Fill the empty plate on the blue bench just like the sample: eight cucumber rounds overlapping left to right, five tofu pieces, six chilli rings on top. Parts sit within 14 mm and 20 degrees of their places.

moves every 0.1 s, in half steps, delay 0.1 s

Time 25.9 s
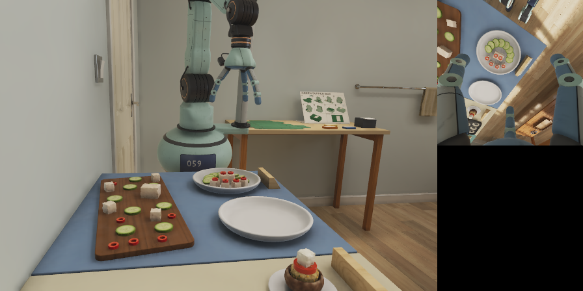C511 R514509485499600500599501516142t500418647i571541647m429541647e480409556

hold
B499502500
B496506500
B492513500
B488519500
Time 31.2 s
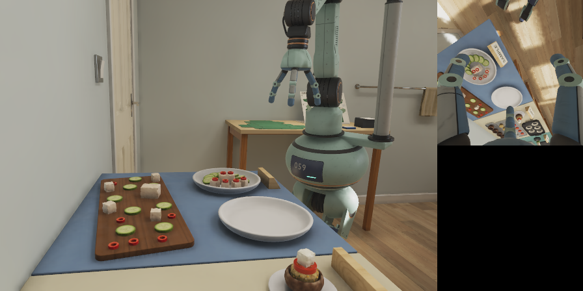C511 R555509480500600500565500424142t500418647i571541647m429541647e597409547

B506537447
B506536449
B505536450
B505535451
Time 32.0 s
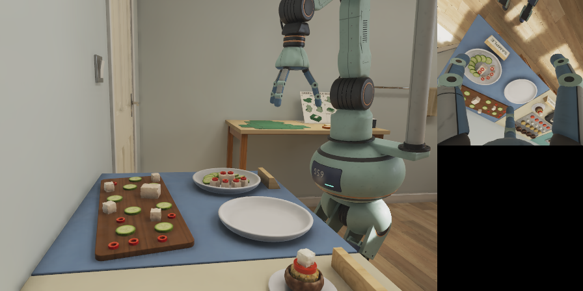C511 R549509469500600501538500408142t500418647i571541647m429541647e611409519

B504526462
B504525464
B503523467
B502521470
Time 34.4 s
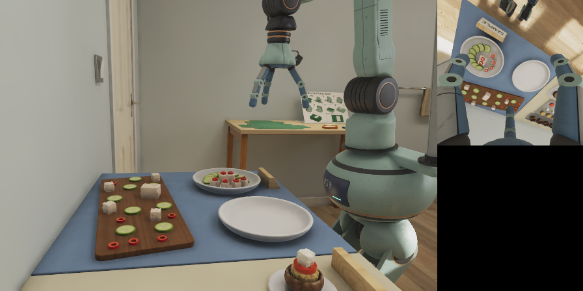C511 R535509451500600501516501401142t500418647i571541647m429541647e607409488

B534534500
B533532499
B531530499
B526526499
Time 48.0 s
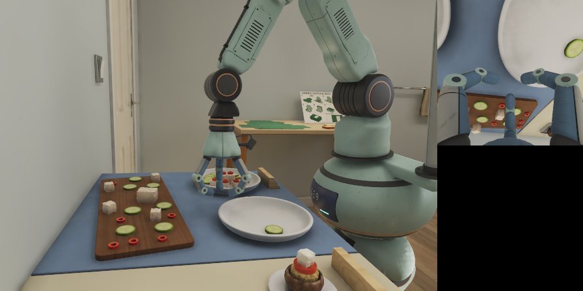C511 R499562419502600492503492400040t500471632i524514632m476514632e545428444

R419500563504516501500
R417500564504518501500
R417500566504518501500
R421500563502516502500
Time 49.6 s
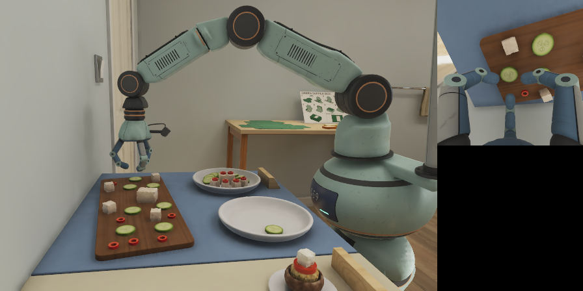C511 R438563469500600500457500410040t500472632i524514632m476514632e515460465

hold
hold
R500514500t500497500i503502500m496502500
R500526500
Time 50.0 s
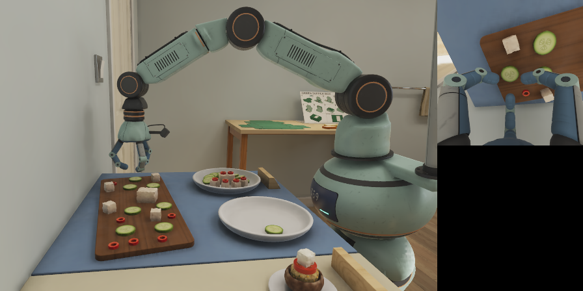C511 R438564469500600500457500410040t500472632i524514632m476514632e515461465

R500532500t500497500
R500528498
R502524498
R500520500
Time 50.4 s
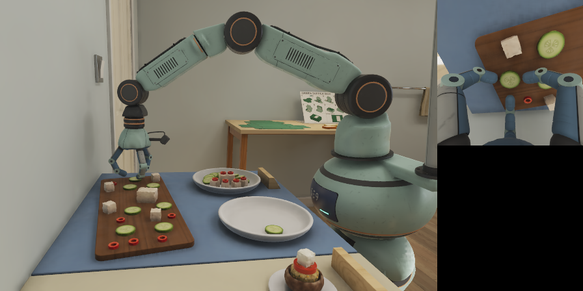C511 R438570469500600500457500410047t500468632i527515632m472516632e514464465

R500514500
R500510500
R500506500
Ri500501501m500500501
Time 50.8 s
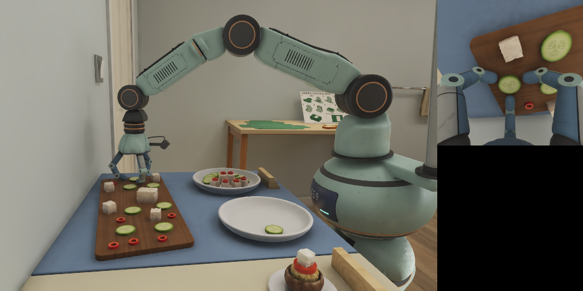C511 R438573469500600500457500410048t500468632i527515632m472516632e513466465

Rt500500501
hold
Rt500504501i496498501m505497501
hold
Ri496498500
Rt500506500i496498500m504498500
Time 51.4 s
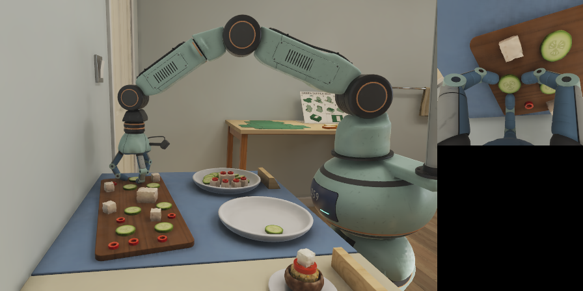C511 R438573469500600500457500410041t500472633i525514632m476514633e513466465

Ri496498500m504498500
Ri496498500m504498500
Rt500499500i499500500m501500500
Rt500500499i497498498m503498498
R502504500t500502499i496498498m504497498
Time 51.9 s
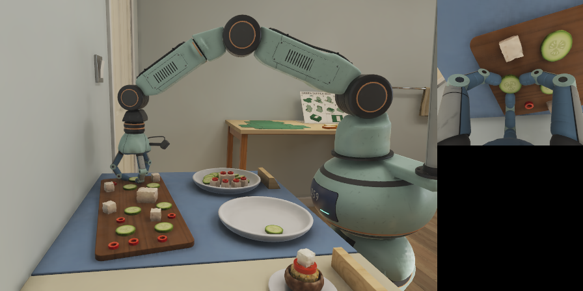C511 R438573469500600500457500410034t500475632i522513632m478513632e513466465

R502496500m505497498
R502486500
R504468497
R511456492500502500500
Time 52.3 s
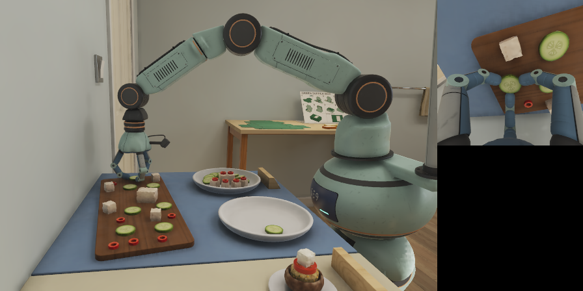C511 R438571469500600500457500410033t500475632i521512632m479512632e513465465

R534456477498504500500
R557464460498508500500
R573478446496512501500
R580490443494512501500
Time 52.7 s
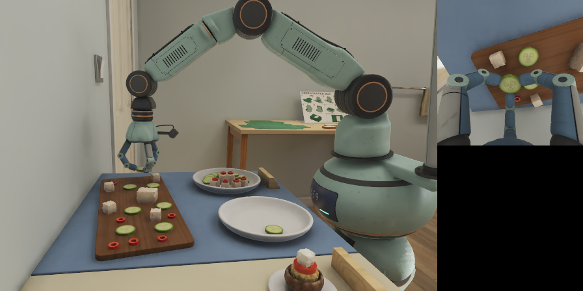C511 R449562461499600498452498412033t500475632i521512632m479512632e522450461

R582498441494512501500
R584500440496514499500
R582500441496514499500
R582500441494514501500
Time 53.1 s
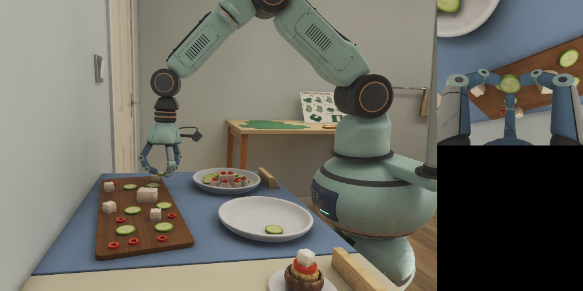C511 R465562449498600495444495417033t500475632i521512632m479512632e529441457

R582500441494514501500
R584500440494512501500
R582502441494512501500
R584502440494514499500
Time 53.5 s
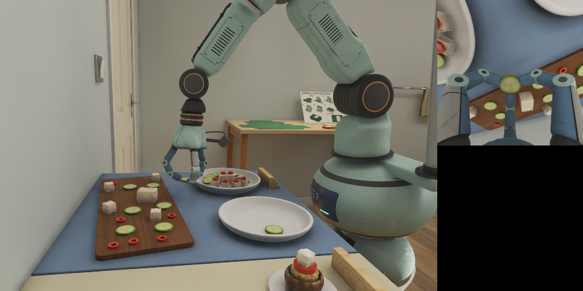C511 R482562436495600492437490423033t500475632i521512632m479512632e538432452

R584500440494514499500
R584500440494512501500i497497499m503498499
R582500441494512501500
R582500441494514501500
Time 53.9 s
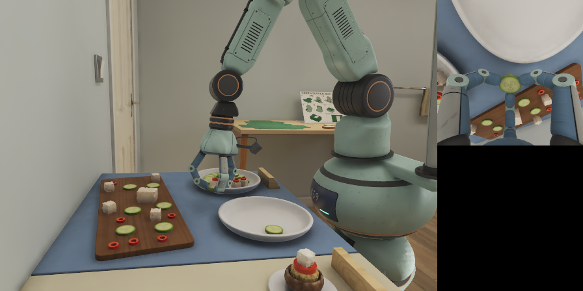C511 R500562423492599489430487430033t500475632i522512632m479512632e547426447

R584500440494514501500
R586500440494512499500
R584500440494512499500
R578502441494514501500
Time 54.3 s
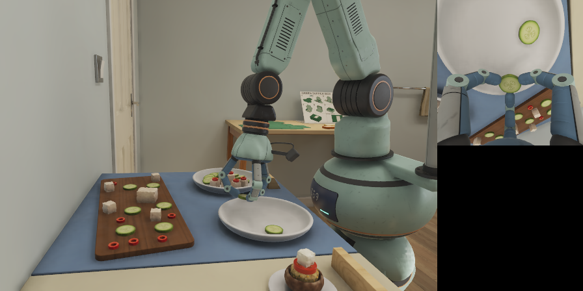C511 R518562410490598486423483438033t500475632i522511632m479512632e555422442

R567504450496512501500
R551506461496510501500
R543508469496510501500
R532512477496508501500
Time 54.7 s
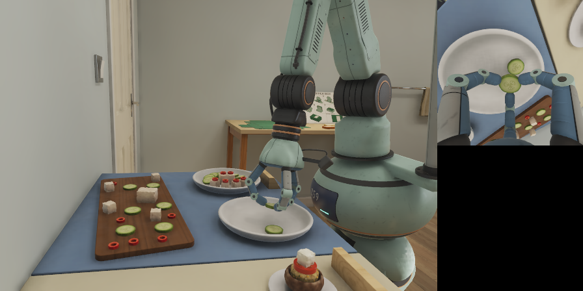C511 R531563400487598484419480445033t500475632i522511632m479512632e561421436

R520514486498506500500
R511512492498504500500
hold
hold
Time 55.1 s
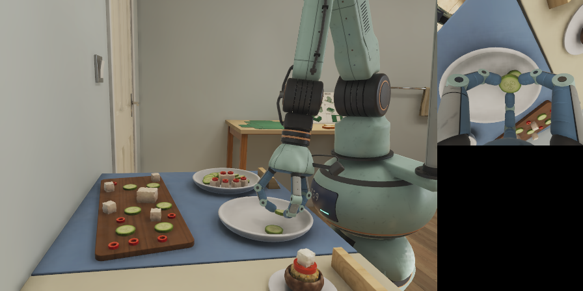C511 R535565397488598482417480449033t500475632i522511632m479512632e561422433

hold
hold
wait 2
R502502502
hold
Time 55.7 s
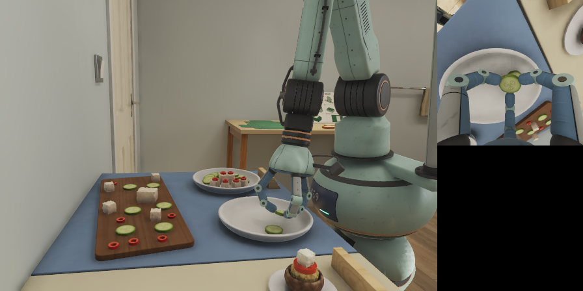C511 R535565397488598482416480449033t500475632i522511632m479512632e561422433

R500500500t500503498i496499498
hold
hold
R500500500502504500500
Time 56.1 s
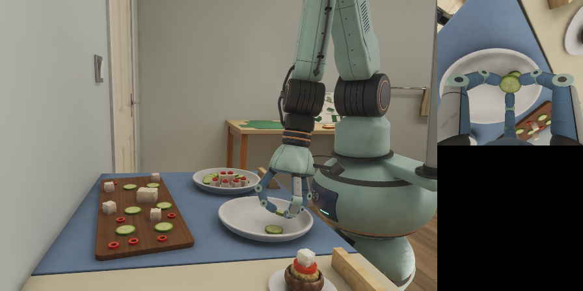C511 R535565397488598482417480449032t500476632i521512632m479512633e561422433

R502500500502506498500
R502502500503510493500
R502504500502514489500
R502506498503518485500
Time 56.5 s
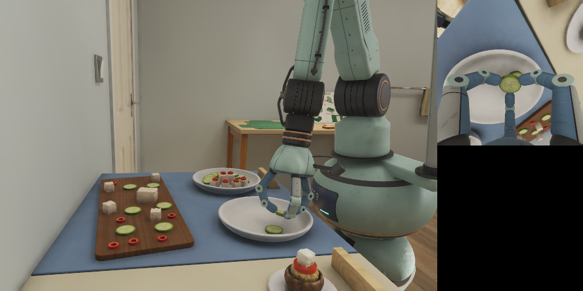C511 R535565397489598485413483454032t500476632i521512632m479512633e561422433

R501510496503520485500
R501514496503518487500
R502518498502512489500
R500518500501506494500
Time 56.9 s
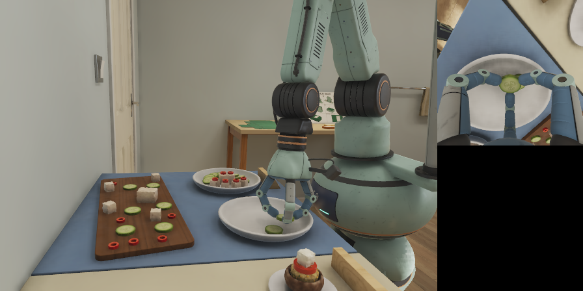C511 R535568397497599488407493465032t500476632i521512632m479512633e558424431

R498518500
R500514500
R500508500
R500504500
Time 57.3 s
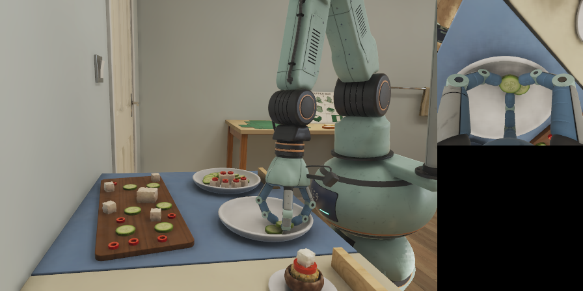C511 R535571397499599488406495467032t500476632i521512632m479512633e555427428

hold
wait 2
Ri497497498m503497497
Rt500502499i498498499m503498498
Rt500501500i499499500m501499500
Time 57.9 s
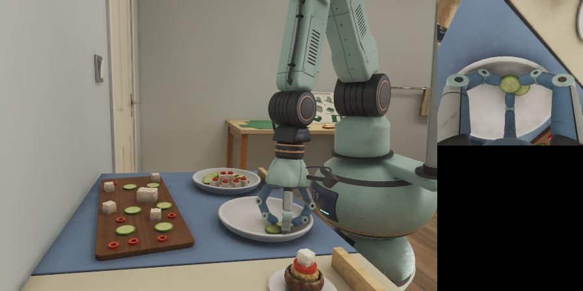C511 R535571397499599488406495467032t500476632i521512632m479512632e555427428

Rt500499500i501501500m499501501
Rt500497500i502502500m497502500
Ri503502500
Rt500498500
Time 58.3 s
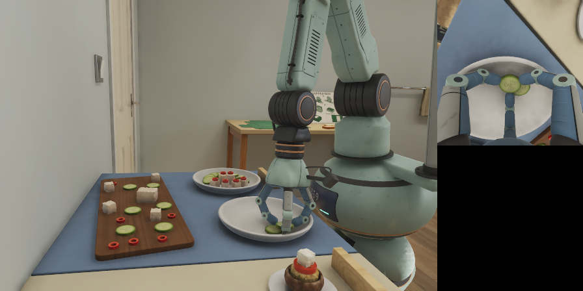C511 R535571397499599488406495467035t500474632i522512632m478512633e555427428

Ri501501500m498501500
Rm499501500
R500498500
R500490500
R498478502
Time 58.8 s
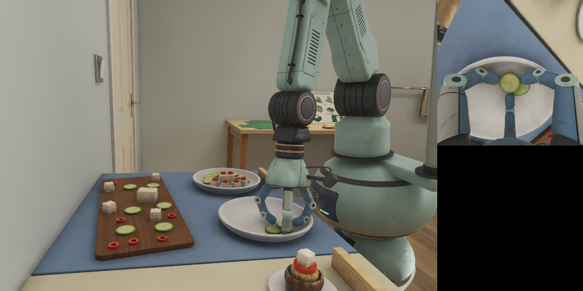C511 R535571397499599488406495467040t500472632i524514632m475514632e555427428

R488466511
R472458522
R446466537502498500500
R423480552502494502500
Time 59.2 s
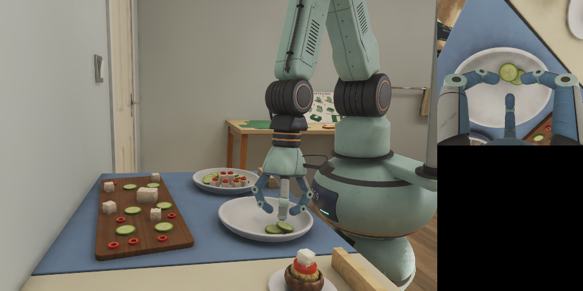C511 R531563400498599488406495467040t500472632i524514632m475514632e558422436

R412492561504492501500
R409496565504490501500
R407500566504490501500
R409500563504490501500
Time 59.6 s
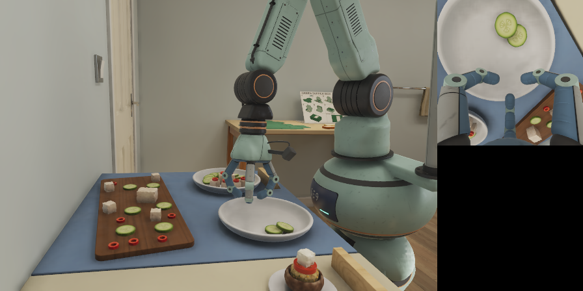C511 R515562412499599490408495461040t500472632i524514632m475514632e553424441

R409500563506488501500
R411500565507488503500
R411500565505490503500
R411498563504490501500
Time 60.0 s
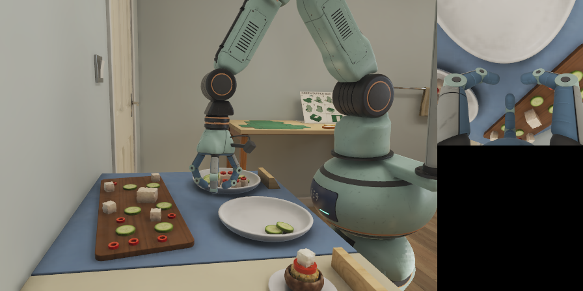C511 R493562428500600493412496453040t500472632i524514632m475514632e542429448

R411500563504490501500
R411500563504488501500
R411500563504488501500
R411498563507490503500
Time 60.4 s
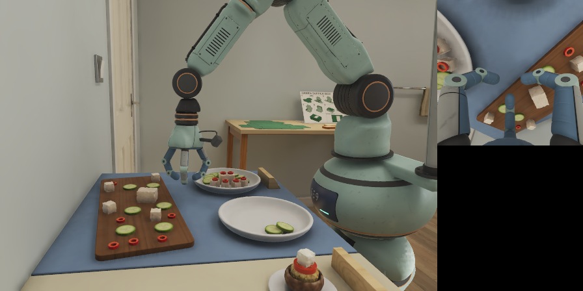C511 R474562442500600496416498445040t500472632i524514632m475514632e532437454

R418500557507490503500
R428502549504490501500
R450506535502490502500
R468508523502492502500
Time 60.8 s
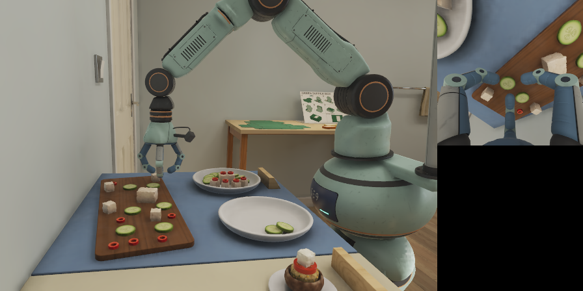C511 R459562453500600499420500440040t500472632i524514632m475514632e526444457

R484508511
R495506503
R498502500
hold
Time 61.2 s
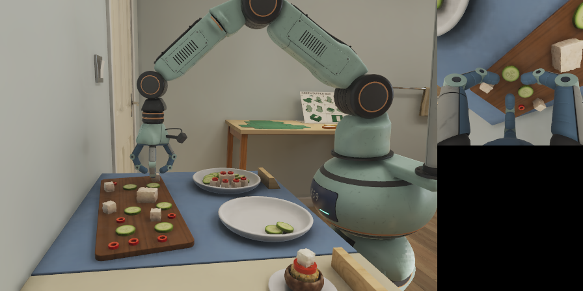C511 R454563456500600500423500437040t500472632i524514632m475514632e523447458

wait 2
R500510498t500496500i504502500m497502500
R499520496
R497524496502498500500i503502500
R498524498
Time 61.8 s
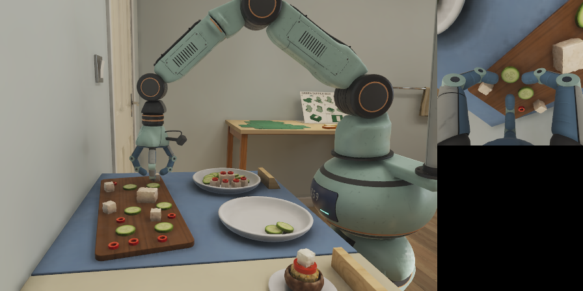C511 R454566456500600500423500437046t500469632i527515632m473515632e522449458

R500524500500500500500
R500522500
R500520500
R500516500
